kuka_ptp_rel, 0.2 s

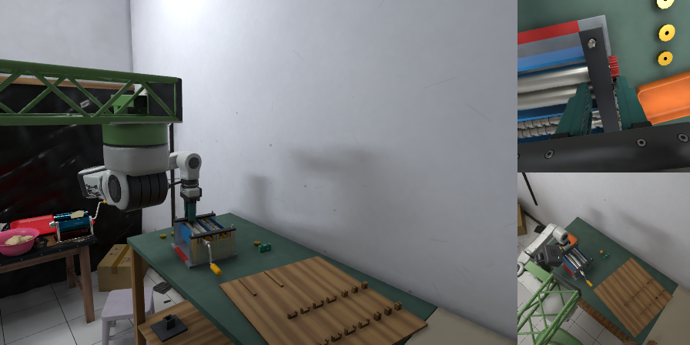R joints -91 79 83 97 -80 -98 9, 685 310 124, 0 0 -100, 24 97 0, 32. Torso joints 354. Base. Camera -2 -701 569, 72 67 -21, 69 -73 4

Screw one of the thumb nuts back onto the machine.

PTP_REL {A1 0.29, A2 1.09, A3 -1.41, A4 -0.23, A5 -1.22, A6 -1.25, A7 0.00}
GRIP(38.1)
